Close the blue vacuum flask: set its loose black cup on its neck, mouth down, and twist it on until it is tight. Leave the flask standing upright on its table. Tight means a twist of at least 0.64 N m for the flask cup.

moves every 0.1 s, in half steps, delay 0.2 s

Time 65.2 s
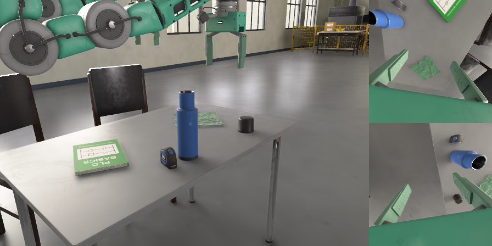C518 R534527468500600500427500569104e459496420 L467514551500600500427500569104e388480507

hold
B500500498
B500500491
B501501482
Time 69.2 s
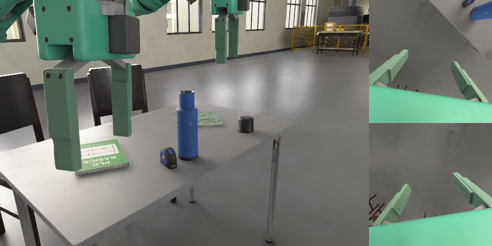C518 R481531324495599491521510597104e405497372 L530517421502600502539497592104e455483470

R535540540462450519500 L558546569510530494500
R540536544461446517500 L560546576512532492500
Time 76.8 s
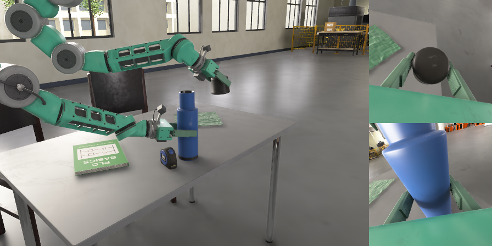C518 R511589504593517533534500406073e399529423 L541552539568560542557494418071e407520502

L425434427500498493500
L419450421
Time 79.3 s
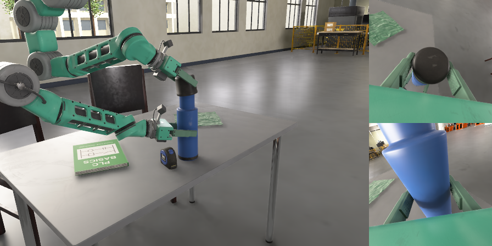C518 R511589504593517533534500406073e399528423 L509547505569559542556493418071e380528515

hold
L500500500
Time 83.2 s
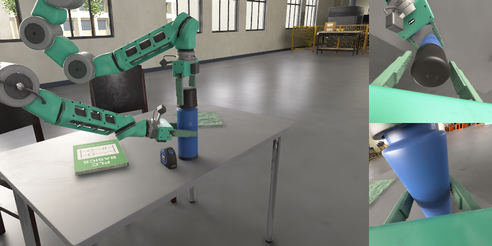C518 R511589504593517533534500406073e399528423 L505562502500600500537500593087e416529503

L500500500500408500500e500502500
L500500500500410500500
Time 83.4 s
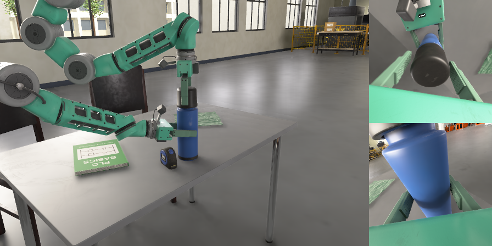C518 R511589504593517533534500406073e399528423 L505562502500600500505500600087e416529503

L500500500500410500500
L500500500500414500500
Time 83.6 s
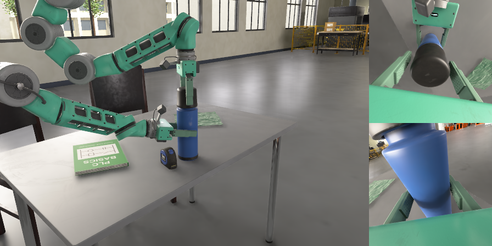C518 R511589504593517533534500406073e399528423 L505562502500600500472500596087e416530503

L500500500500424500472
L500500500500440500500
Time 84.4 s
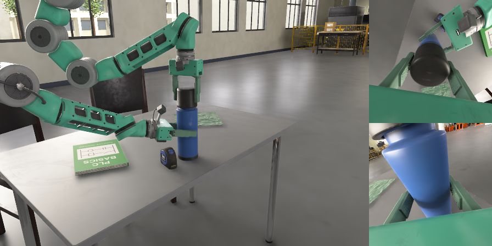C518 R511589504593517533534500406073e399528423 L505562502500600500413500549072e417534503

L500506500
hold
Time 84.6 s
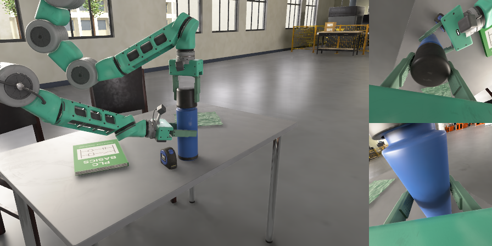C518 R511589504593517533534500406073e399528423 L505562502500600500413500549072e418534503

hold
hold
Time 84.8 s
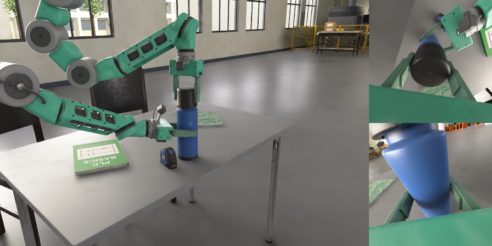C518 R511589504593518533534500406073e399528423 L505562502500600500413500549071e418534503

L498506501502520499500e493496500
L498506501502544499500
R500500500500498500500 L498506501502568499500
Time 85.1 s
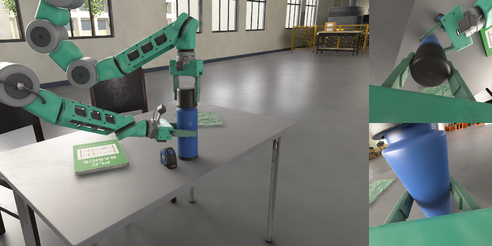C518 R511589504593518533534500406073e399528423 L505562502500600500413500549071e418534503

L500506500500586500500
R500500500500496500500 L500506500500600500500
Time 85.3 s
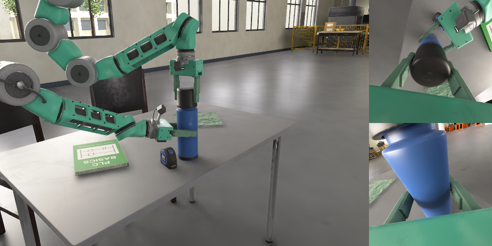C518 R511589504593517533534500406073e399527423 L505562502500600500421500561071e417532503

L500506500502608499500
R500500500500496500500 L497506499500610500500
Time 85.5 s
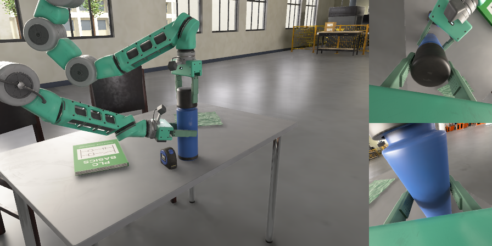C518 R511589504592517534534500406073e399528423 L506562502500600500441500581071e417531503

R498500501 L498506501500610500500
L497506499500612500500
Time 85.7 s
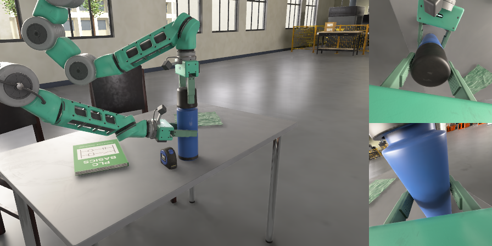C518 R511589504592517535536500407073e399528423 L506562502500600500475500597071e416530503

R500500500500498500500 L497506499500610500500
R498500501500496500500 L497506499500610500500
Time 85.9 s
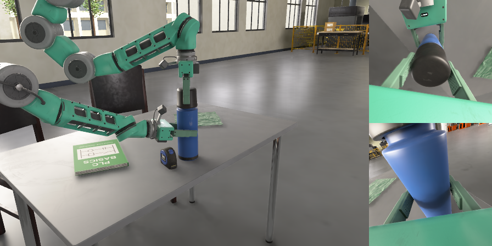C518 R511589504592517536537500407073e399528422 L506562502500600500514500599071e416528503

R500500500500496500500 L499506498500610500500
R500500500500496500500 L499506498500610500500
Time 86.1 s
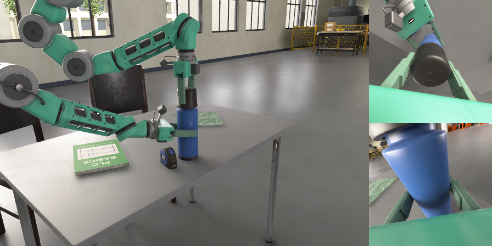C518 R511589505591517537537500407073e399528422 L506562502500600500550500587071e415527503

L499506498500610500500
R500500500500496500500 L497506499500610500500
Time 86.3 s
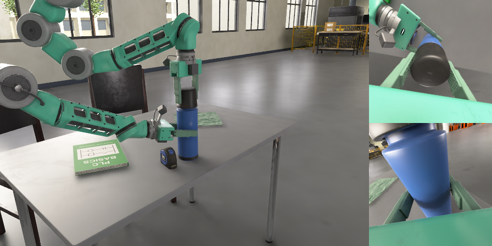C518 R511589505591517538539500408073e399529421 L506562502500600500579500561071e415525503

L497506499500610500500
R500500500500496500500 L499506498500610500500
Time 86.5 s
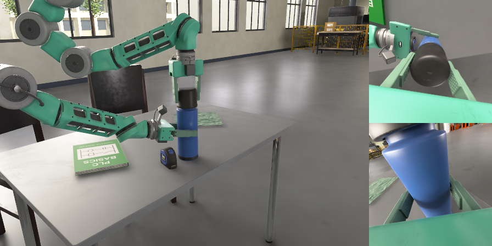C518 R511589505590517539540500408073e399529421 L506562502500600500596500527071e414523503

R500500500 L499504498500612500500
R500500500500498500500 L499504498500610500500e496496500
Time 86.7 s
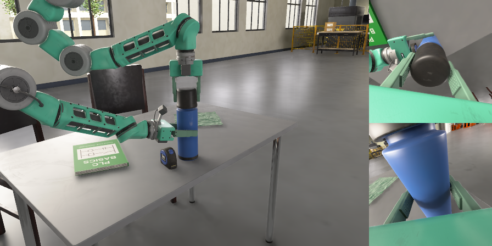C518 R511589505590517540541500409073e398529420 L506562502500600500599500489071e413522503

R500500500500498500500 L497504499500610500500
R500500500500496500500 L497504499500610500500e500504500
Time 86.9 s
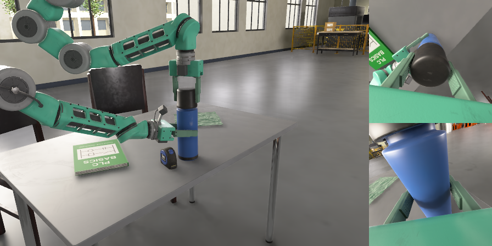C518 R511589505590517541542500409073e398530420 L506562502500600500588500452071e413520503

R500500500500496500500 L499504498500610500500
L499504498501608502500e500502500
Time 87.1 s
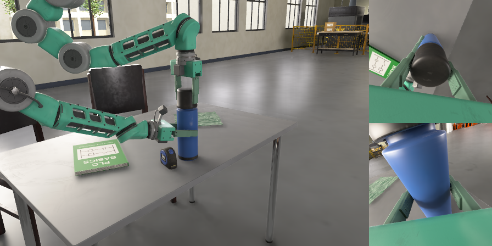C518 R511589505589517542542500409073e398530420 L506563502500600500563500423071e413520503

R500500500500496500500 L499504498500610500500
L498504501500610500500e500504500
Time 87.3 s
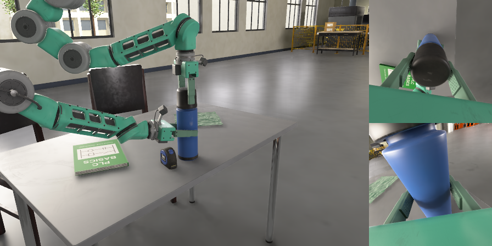C518 R511589505589517543544500410073e398531419 L506563502500600500529500404071e413520503

R500500500500496500500 L498504501500608500500
Re498502497 L500504500501608502500e500506500
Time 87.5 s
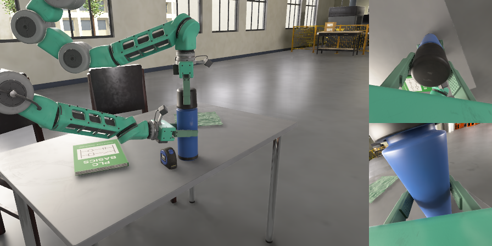C518 R511589505588517544545500410073e397531418 L506563502500600500490500400071e413520503

R500500500500498500500 L498504501502608499500
R500500500500498500500 L498504501500608500500
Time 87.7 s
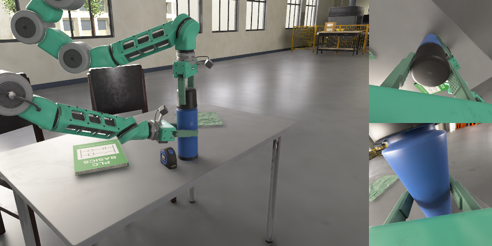C518 R511589505588517545546500411073e397532418 L506563502500600500453500412071e413520503

R498500501500496500500 L498504501500606500500
L500504500503602501500
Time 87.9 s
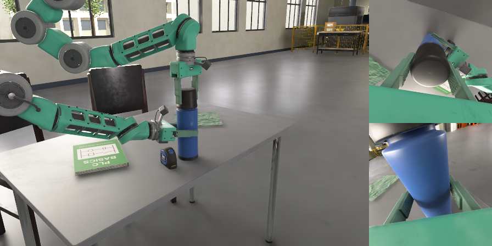C518 R511589505587517546546500411073e397532417 L506563502500600500423500436071e413520503

R500500500500498500500 L500504500502594499500
R500500500500498500500 L498504501500582500500
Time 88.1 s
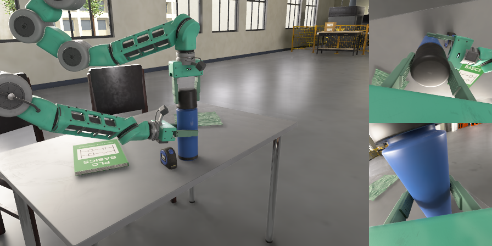C518 R511589505587517547548500412073e397533417 L505563502500600500405500470071e413518503

L498504501500566500500
R500500500500498500500 L500504500502548499500
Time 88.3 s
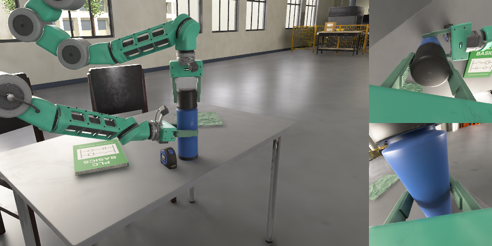C518 R511589505586517547548500412073e397533417 L505563502500600500400500503071e412516503

L500504500502534499500
L500504500500524500500
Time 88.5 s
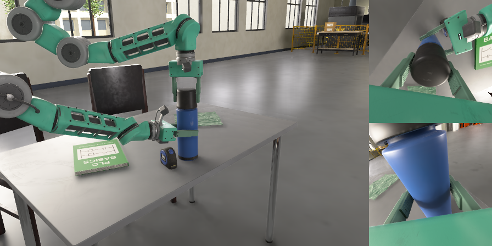C518 R511589505586517548548500413073e397533417 L505563502500600500404500527071e412515503

L498504501502522499500
hold
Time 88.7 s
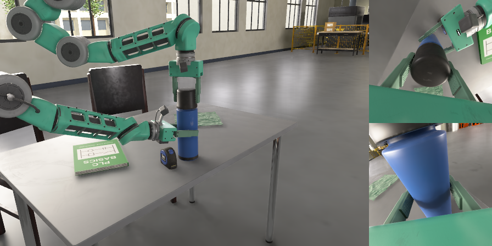C518 R511589505587517546547499412073e397532417 L506563502500600500407500537071e412515503

R496500505501488502500 L498504501503514501500
hold
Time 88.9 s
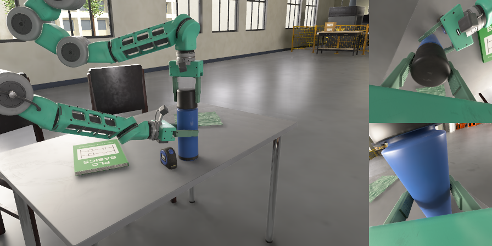C518 R511589505588517544545499411073e397532418 L506563502500600499408501540071e412515503

hold
hold
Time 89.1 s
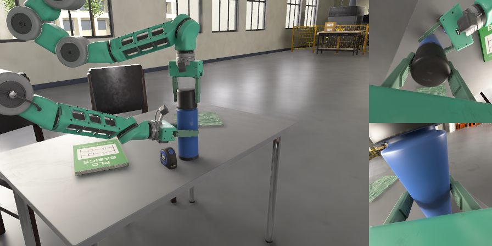C518 R511589505588517544545499411073e398532418 L506563502501600499409501541071e412515503

R495500503502488499516 L497504502503510501517
hold
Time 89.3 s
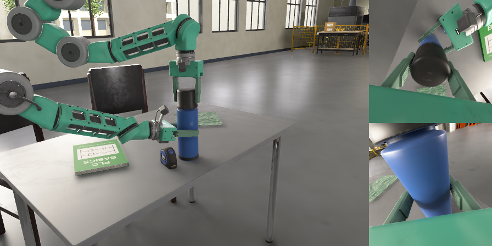C518 R511589505588518544545499411073e398532418 L506563502500600499409501541071e412515503

R495500503501490502500
hold
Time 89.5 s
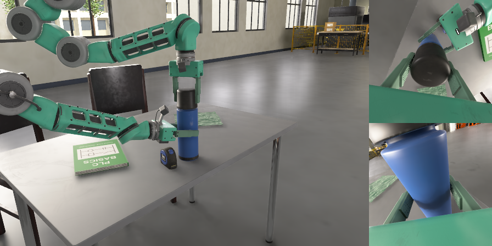C518 R511589505588517545546500411073e397532418 L506563502500600499409501541071e412515503

hold
L500502500500504500500
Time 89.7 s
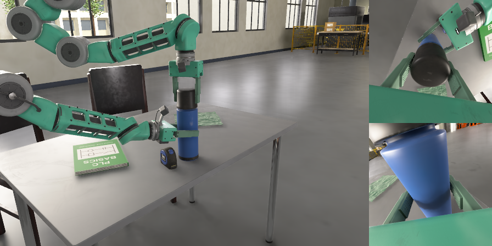C518 R511590505587517546547500412077e397532417 L506563502500600500410501543071e412515503

hold
hold
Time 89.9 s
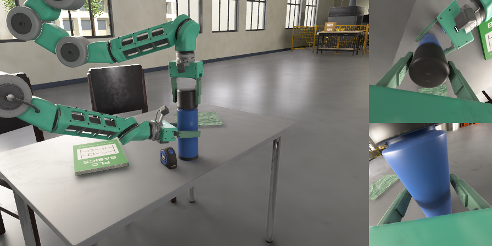C518 R511589505586518548548500413090e397533417 L505564502500600500410500544084e412515503

R494500499500500500514 L501494502500500500516
R487498494 L500484500
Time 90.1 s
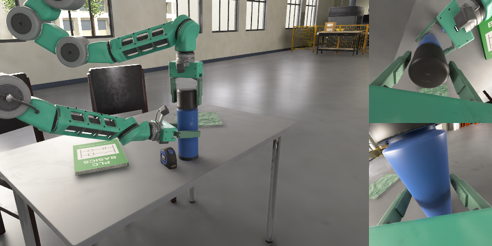C518 R511589505586518548549500413090e397533416 L505564502500600500411500545088e412515503

R473494487 L502468499501500497500e500510500
R459492476 L503450501501500490500e496518500
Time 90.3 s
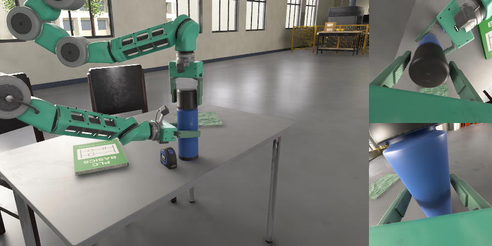C518 R511589505586518548549500413090e396533416 L505563502500600500411500545093e412515503

R444490467 L506436498500500481500
R430488461 L509430499500500469500e474534500
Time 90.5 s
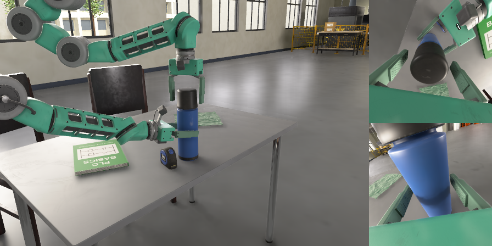C518 R508589504586518548549500413090e394533414 L506560502501600500411501545104e412516503

R428486461 L509432499499500465500e471540499
R436486463 L509434499500500467500
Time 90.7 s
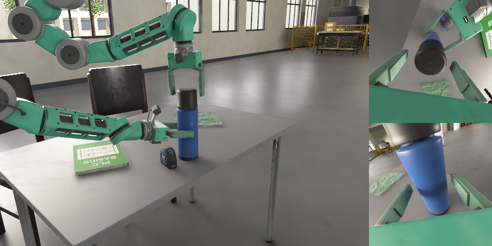C518 R503587500586518548549500413099e389533410 L506554502507600500411507545104e411517503

R454488472 L510444501502500473500
R469492484 L508464502500500481500
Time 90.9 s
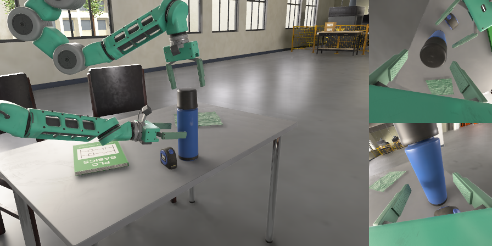C518 R495586496586518548549500413104e383533404 L507547502520598500413518545104e408522503

R482494490 L506480501501500490500
R492498495
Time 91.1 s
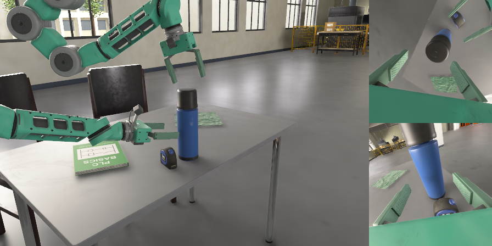C518 R490585493586518548549500413104e378533399 L508540502530595500415527545104e405523503

hold
L500500500
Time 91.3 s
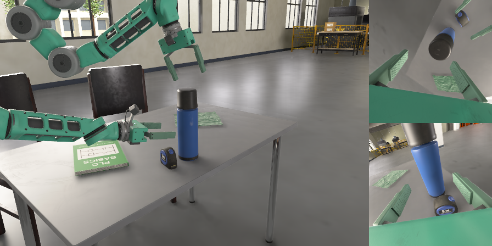C518 R487584492586518548549500413104e376532397 L509538502534594500416530545104e404524503

hold
hold
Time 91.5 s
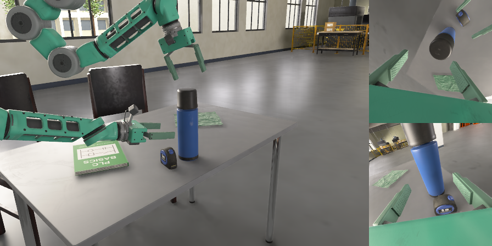C518 R487584492586518548549500413104e376532397 L509538502534594500416530546104e404523503

hold
hold
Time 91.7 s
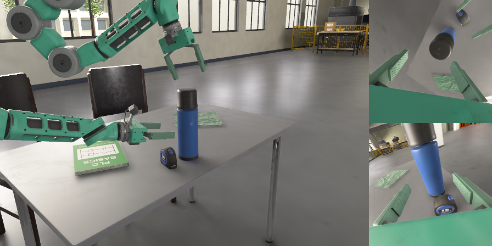C518 R487584492586518548549500413104e376532397 L509538502534594500416530546104e404523503

hold
hold
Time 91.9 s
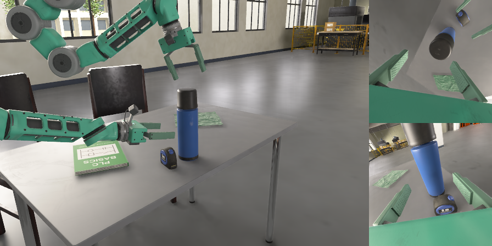C518 R487584492586518548549500413104e376532397 L509538502534594500416530546104e404523503

hold
hold
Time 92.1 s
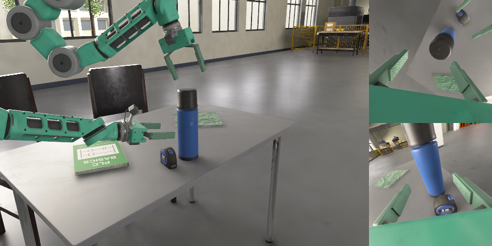C518 R487584492586518548549500413104e376532397 L509538502534594500416530546104e404523503

hold
hold
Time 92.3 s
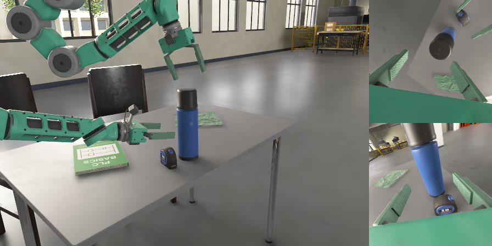C518 R487584492586518548549500413104e376532397 L509538502534594500416530546104e404523503

done
